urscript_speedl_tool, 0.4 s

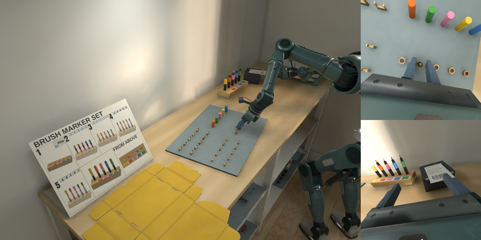R 613 687 1720, -87 18 45, 46 0 89, 110. L 309 760 1169, -43 87 25, 49 0 87, 25. Base. Camera 795, 0 53 85, 100 0 0

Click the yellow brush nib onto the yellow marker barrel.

speedl(in_tool([0.000, 0.000, 0.000, 0.00, 0.00, 0.00]), a=5) # right
rq_move(0) # right
speedl(in_tool([0.000, 0.000, 0.001, 0.00, 0.00, 0.00]), a=5) # left
rq_move(250) # left
set_base([0.000, 0.000, 0.000])
